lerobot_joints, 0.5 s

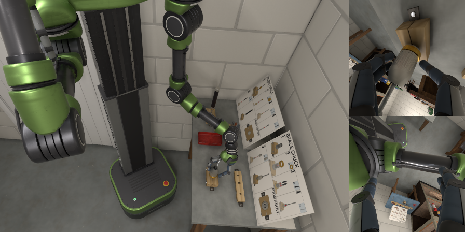R joints 13 92 124 8 105 -8, 214 -265 1704, 0 0 -100, 100 0 0, 126, tips 0 -75 146, 12 74 147, -12 74 147. L joints 26 -5 82 26 -55 -166, 445 267 888, 4 -62 -78, 76 52 -38, 53, tips 0 36 145, 12 -34 146, -12 -35 147. Torso joints 835. Camera 796 -236 2034, -53 34 -78, 49 87 4
{"right_j1.pos": 12.7, "right_j2.pos": 92.0, "right_j3.pos": 123.7, "right_j4.pos": 8.4, "right_j5.pos": 104.9, "right_j6.pos": -7.6, "right_grip.pos": 100, "right_thumb_x.pos": 0.0, "right_thumb_y.pos": -74.8, "right_thumb_z.pos": 145.6, "right_index_x.pos": 11.5, "right_index_y.pos": 73.6, "right_index_z.pos": 146.7, "right_middle_x.pos": -11.5, "right_middle_y.pos": 73.6, "right_middle_z.pos": 146.7, "left_j1.pos": 26.4, "left_j2.pos": -4.6, "left_j3.pos": 82.2, "left_j4.pos": 26.0, "left_j5.pos": -54.7, "left_j6.pos": -165.7, "left_grip.pos": 42, "left_thumb_x.pos": 0.0, "left_thumb_y.pos": 35.8, "left_thumb_z.pos": 145.3, "left_index_x.pos": 11.5, "left_index_y.pos": -34.5, "left_index_z.pos": 146.4, "left_middle_x.pos": -11.5, "left_middle_y.pos": -35.1, "left_middle_z.pos": 146.8, "t1.pos": 835.4}

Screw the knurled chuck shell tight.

{"right_j1.pos": 12.5, "right_j2.pos": 91.9, "right_j3.pos": 123.7, "right_j4.pos": 8.3, "right_j5.pos": 105.0, "right_j6.pos": -7.5, "right_grip.pos": 100, "right_thumb_x.pos": 0.0, "right_thumb_y.pos": -74.8, "right_thumb_z.pos": 145.6, "right_index_x.pos": 11.5, "right_index_y.pos": 73.6, "right_index_z.pos": 146.8, "right_middle_x.pos": -11.5, "right_middle_y.pos": 73.6, "right_middle_z.pos": 146.8, "left_j1.pos": 16.3, "left_j2.pos": -16.9, "left_j3.pos": 94.0, "left_j4.pos": -10.6, "left_j5.pos": -45.5, "left_j6.pos": -94.4, "left_grip.pos": 42, "left_thumb_x.pos": 0.0, "left_thumb_y.pos": 36.1, "left_thumb_z.pos": 145.5, "left_index_x.pos": 11.5, "left_index_y.pos": -35.2, "left_index_z.pos": 147.1, "left_middle_x.pos": -11.5, "left_middle_y.pos": -35.0, "left_middle_z.pos": 146.4, "t1.pos": 835.4}
